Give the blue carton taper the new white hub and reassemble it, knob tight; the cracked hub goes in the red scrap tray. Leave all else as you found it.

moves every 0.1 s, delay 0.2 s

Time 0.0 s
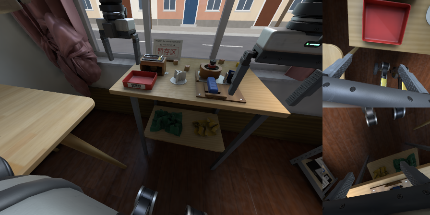C543 R558539301500600500405500532110e609496252 L464539358500600500595500468110e415495307 E519543

hold
R500498500 L500498500
R500492500e500492500 L500492500e500492500
R500485500e500484500 L500485500e500484500
R500478500e500479500 L500478500e500479500
R500474500e499477500 L500474500e501478500
R500474500e499477500 L500474500e501477500
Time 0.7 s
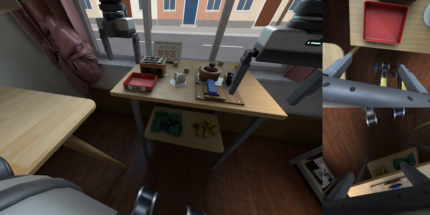C543 R558538301500600500405500532110e609497252 L464538358500600500595500468110e415496307 E519543

R500478500e500478500 L500478500e500478500
R500479500e500479500 L500479500e500478500
R500480500e500479500 L500480500e500479500
R500479500e500479500 L500479500e500479500
R500479500e500479500 L500480500e500479500
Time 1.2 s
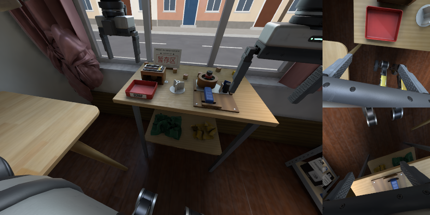C543 R558537301500600500405500532110e608497251 L464537358500600500595500468110e415496307 E519543

R500480500e500480500 L500480500e500479500
R500481500e500480500 L500481500e500480500
R500484500e501481500 L500484500e499482500
R500491500e501486500 L500491500e498487501
L500497500
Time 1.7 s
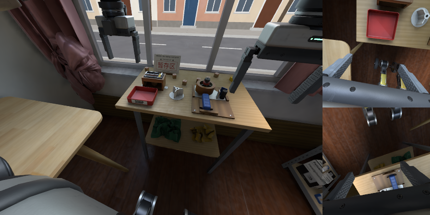C543 R558537301500600500405500532110e608497252 L464537358500600500595500468110e415496307 E519543

hold
hold
hold
hold
R500499500 B503500504
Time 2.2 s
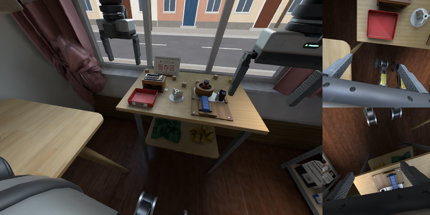C543 R558539301500600500405500532110e609496251 L464539358500600500595500468110e414495307 E519543

B512500515
B524501531
L499501502 B536502547
R499501502 B545502560
B551503568
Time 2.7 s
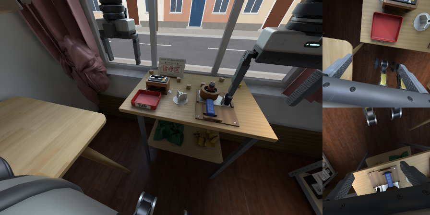C543 R558539301500600500405500532110e609496248 L464539358500600500595500468110e415495307 E519543

R499500501 L499501500 B554503571
B553503569
L499500500 B549503563
B541503554
B530502541
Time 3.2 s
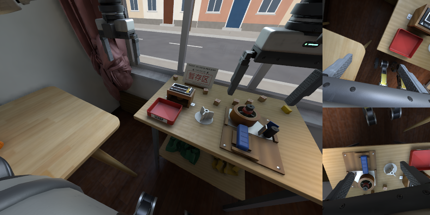C543 R557539301500600500405500532110e608496246 L463539358500600500595500468110e415496306 E519543

L501499499 B518501525
R501499498
L502499499
hold
hold
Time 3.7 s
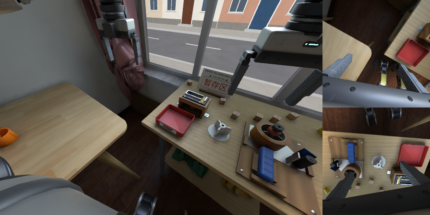C543 R557539301500600500405500532110e608496252 L464539358500600500595500468110e414495307 E519543

hold
hold
hold
E488499
E462497
E428495
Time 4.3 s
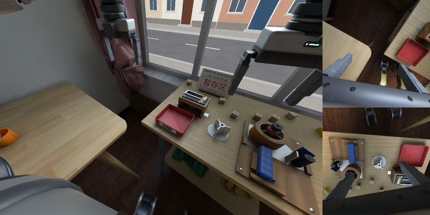C543 R557539301500600500405500532110e609496252 L464539358500600500595500468110e414495307 E519543

E398492
E379491
E378490
E394492
E427494
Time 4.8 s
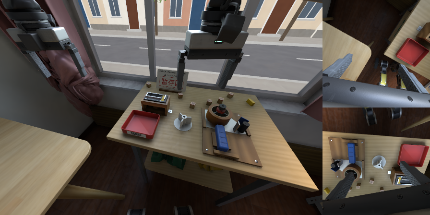C541 R521539318500600500401500489110e589497296 L412540330500600500599500512110e390496262 E493541

hold
hold
hold
hold
hold
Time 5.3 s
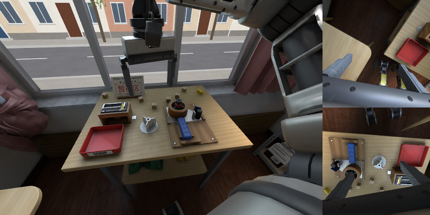C540 R493540320500600500409500458110e564497320 L385540297500600500591500542110e385497226 E475540

hold
R500500501500502500460
R502501504500512500460
R505502507500525500460
R509503511500540500469
R511504515500551500500e510494494
R511504516500555500500
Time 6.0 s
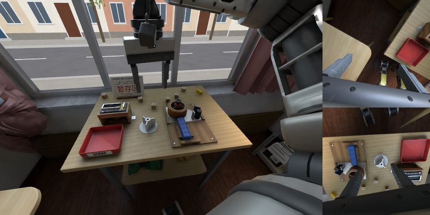C540 R493540322500600500403500475068e564497320 L385540297500600500591500543110e385497226 E475540

R511504516501557500500
R511505516501557500500
R512504517500557500500e508495494
R512504517500557500500e508494494
R511505516500557500500e507495495
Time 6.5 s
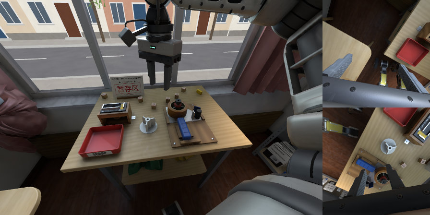C540 R499542330500600500426500567046e570495317 L385540297500600500590500543110e385497226 E475540

R511506516500557500500e506496496
R511506516500558500500e505497496
R511506516501558500500e505497496
R511507516501557500500e504497496
R512508516500557500500e503496496
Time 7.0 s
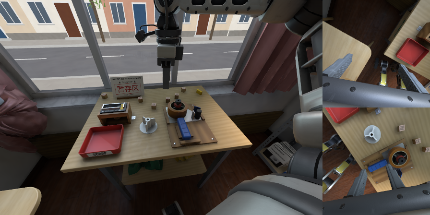C540 R505545339500600499522501598046e573493315 L385540297500600500591500543110e385497226 E475540

R512508516500557500500e504502500
R511509517500557500500e504506502
R511511517500557500500e505511505
R511511516501557500500e504510504
R512511516501557499500e505512505
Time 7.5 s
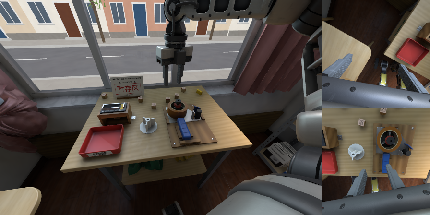C540 R511550347500600500596500529046e575493314 L385540297500600500591500543110e385497226 E475540

R512513516500557500500
R511515517500557500500e503510504
R511516516500557500500e502511504
R510516515500554500500e502509503
R509514512500544500500e503511504
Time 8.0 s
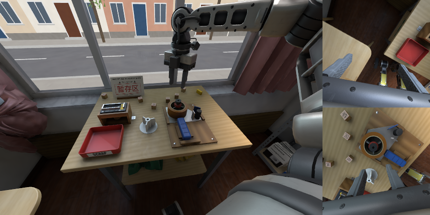C540 R517556356500600500573500432046e577499316 L385540297500600500591500543110e385497226 E475540

R507511509501532500500e502510504
R504508506500520500500
R502504503500511500500
hold
R500500500
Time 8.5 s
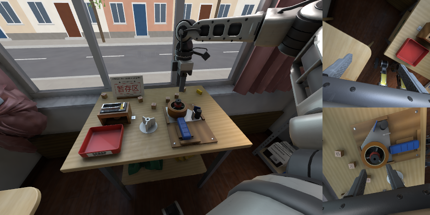C540 R522563362500600500510500401046e578504318 L385540297500600500590500543110e385497226 E475540

R500500500500500500500
hold
R500501500500502500497
R500509501500510500500
R500520502500518500500
R501531502500520500500
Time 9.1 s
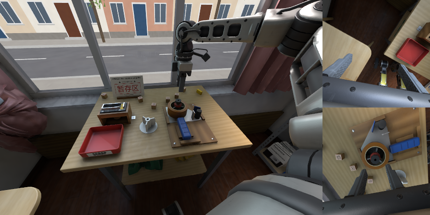C540 R522564362500600500503500400043e578504318 L385540297500600500591500543110e385497226 E475540

R501537501500518500500
R501536500500510500500
R500529500
R500519500
R500511500501500500500
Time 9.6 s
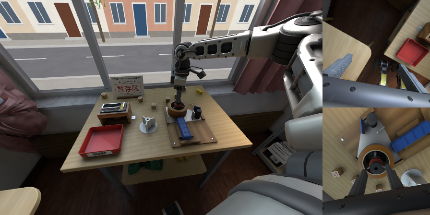C540 R522580363500600500476500403043e578509320 L385540297500600500591500543110e385497226 E475540

R500505500
R500501500500500500476
hold
hold
hold
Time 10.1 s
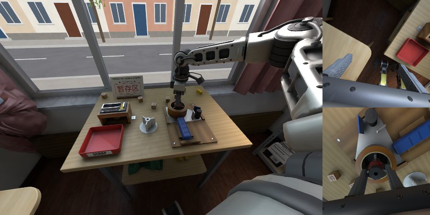C540 R522585363500600500476500403030e578511321 L385540297500600500591500543110e385497226 E475540

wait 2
R500500500500490500500
R500500500500478500500
R500500500500463500500
R500500500500450500500
R500500500500444500500
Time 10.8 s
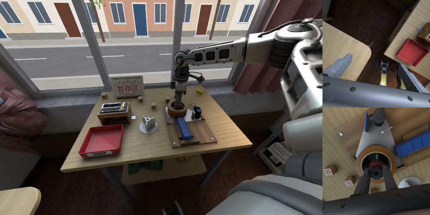C540 R522585363500600500497500400029e578511321 L385540297500600500591500543110e385497226 E475540

R500500500500443500500
R500500500500443500500
R500500500500442500500
R500500500500442499500
R500500500500443499500
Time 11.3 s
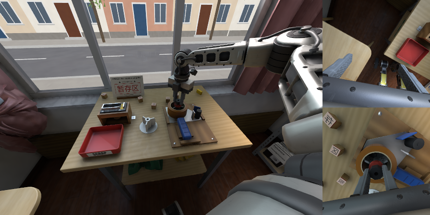C540 R522585363500600500584500445029e579515321 L385540297500600500591500543110e385497226 E475540

R500500500500443499500
R500500500500442499500
R500500500500442499500e500500500
R500500500500442499500
R500500500500442499500
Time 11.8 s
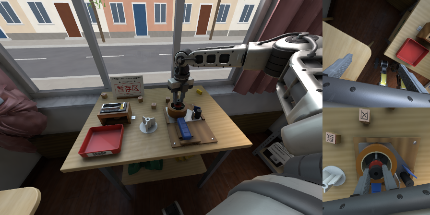C540 R522585363499600500589501546029e580518321 L385540297500600500591500543110e385497226 E475540

R500500500500443499500
R500500500500443499500
R500500500500442499500e500501500
R500500500500442500500
R500500500500442500500
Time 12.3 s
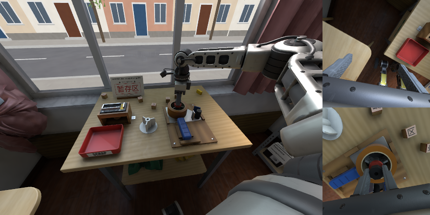C540 R522585363500600500504500600029e580519322 L385540297500600500591500543110e385497226 E475540

R500500500500443500500e500500500
R500500501500443500500
R500500501500442500500
R500500500500442500500
R500500500500443500500
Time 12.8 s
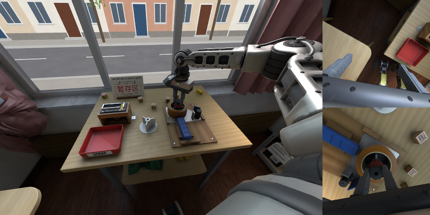C540 R522585363500600500415500553029e580520322 L385540297500600500591500543110e385497226 E475540

R500500500500443500500e500500500
R500500500500442500500
R500500500500446500500
R500500500500466500500
R500500500500487500510
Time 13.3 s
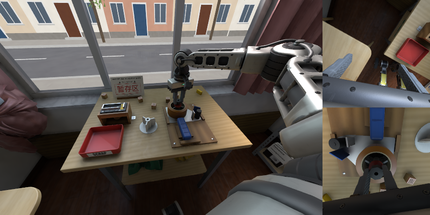C540 R522585363500600500412500453029e580521322 L385540297500600500591500543110e385497226 E475540

hold
hold
hold
R500500500500504500500
R500500500500524500500
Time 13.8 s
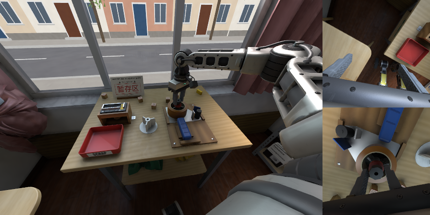C540 R522585363500600500423500436039e581522322 L385540297500600500591500543110e385497226 E475540

R500500500500545500500e499496500
R500500500500556500500
R500499500501558500500
R500500500500559500500
R500500500500559500500e500496499
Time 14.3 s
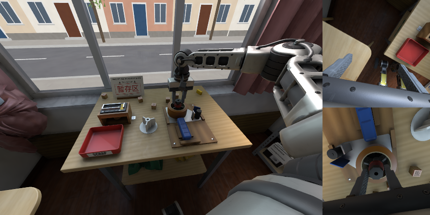C540 R522585363500600500400500496039e580521322 L385540297500600500591500543110e385497226 E475540

R500500500500558500500
R500499500500558500500
R500500500500558500500
R500500500501559500500e500495499
R500500500501559500500
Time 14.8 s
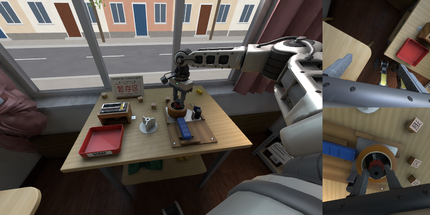C540 R522584363500600500448500586039e580520322 L385540297500600500590500543110e385497226 E475540

R500500500500558500500
R500500500500558500500
R500500500500558500500
R500500500501558500500e500495499
R500500500501559500500
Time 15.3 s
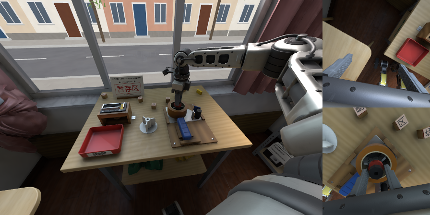C540 R522584363500600500550500586039e580518322 L385540297500600500591500543110e385497226 E475540

R499500500500559500500
R500500500500559501500
R500500500500558500500e499495499
R500500500500558500500
R500500500500558500500
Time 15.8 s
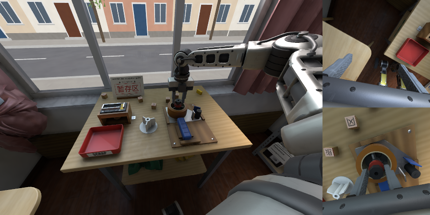C540 R522585363500600500600500497039e580517322 L385540297500600500591500543110e385497225 E475540

R500500500500555500500
R500500500500535500500
R500500500500513500500
hold
hold
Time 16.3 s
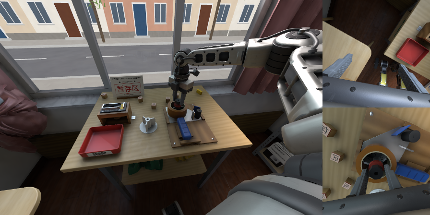C540 R522584363500600500564500424039e579515321 L385540297500600500591500543110e385497226 E475540

hold
hold
R500500500500500500480
hold
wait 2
R500500500500487500500
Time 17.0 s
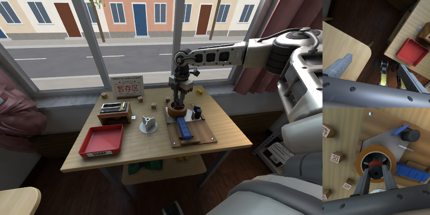C540 R522584363500600500564500423029e579515321 L385540297500600500591500543110e385497226 E475540

R500500500500465500500e500499500
R500500500500448500500
R500500500500442500500
R500500500500441500500
R500500500500441500500
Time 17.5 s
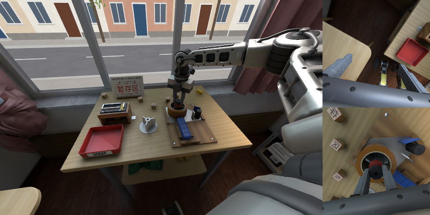C540 R522585363500600500591500458028e579516321 L385540297500600500591500543110e385497226 E475540

R500500500500441500500e500501500
R500500500500442500500
R500500500500442500500
R500500500500441500500
R500500500500441500500e501502500
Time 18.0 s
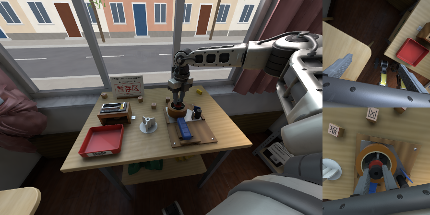C540 R522584363500600500580500560028e580517322 L385540297500600500590500543110e385497226 E475540

R500500500500441500500
R500500500500441500500
R500500500500441500500
R500500500500441500500e500500500
R500500500500442499500
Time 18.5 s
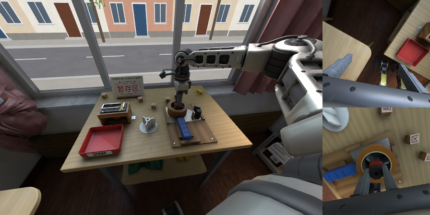C540 R522584363500600500486500599028e580519322 L385540297500600500591500543110e385497226 E475540

R500500500500442499500
R500500500500441500500
R500500500500441499500
R500500500500441499500e500501500
R500500500500441500500
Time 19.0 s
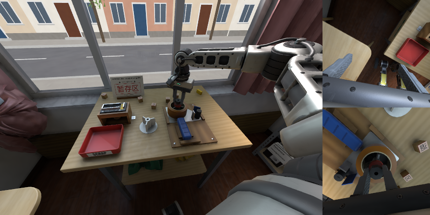C540 R522584363500600500406500535028e581521322 L385540297500600500591500543110e385497226 E475540

R500500500500441499500
R500500500500454499500e501499499
R500500500500477500500
R500500500500494500510
hold
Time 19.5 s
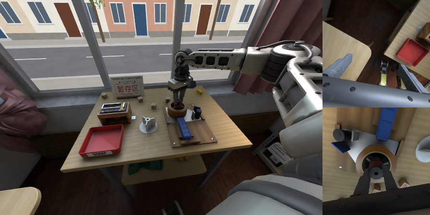C540 R522584363500600500421500439028e581522322 L385540297500600500591500543110e385497226 E475540

hold
hold
R500500500500513500500
R500500500500535500500
R500500500500552500500
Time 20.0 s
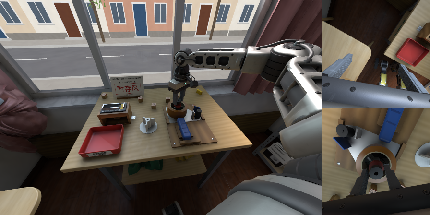C540 R522584363500600500423500436038e581521322 L385540297500600500591500543110e385497226 E475540

R500500500500558500500e499496500
R500500500500558500500
R500499500500558500500
R500500500500559500500
R500500500500559500500
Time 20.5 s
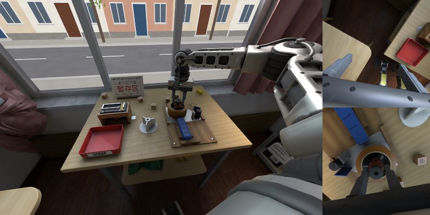C540 R522584363500600500403500526038e580521322 L385540297500600500591500543110e385497226 E475540

R500500500500558500500e498494500
R500500500500558500500
R500500500501559500500
R500500500500559500500
R500500500500558500500
